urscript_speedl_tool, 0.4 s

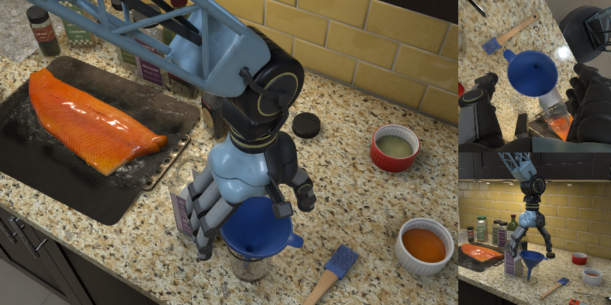R 13 672 409, -1 100 -4, -95 -2 -31, 147, tips 0 -87 176, 30 84 178, 0 84 178, -30 84 178. Camera 835, -3 78 62, 100 3 0

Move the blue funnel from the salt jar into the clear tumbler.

speedl(in_tool([0.005, 0.004, -0.113, 0.00, 0.02, 0.00]), a=5)
rq_move(10)
set_thumb([0.000, 0.000, 0.000])
set_index([0.000, 0.000, 0.000])
set_middle([0.000, 0.000, 0.000])
set_ring([0.000, 0.000, 0.000])
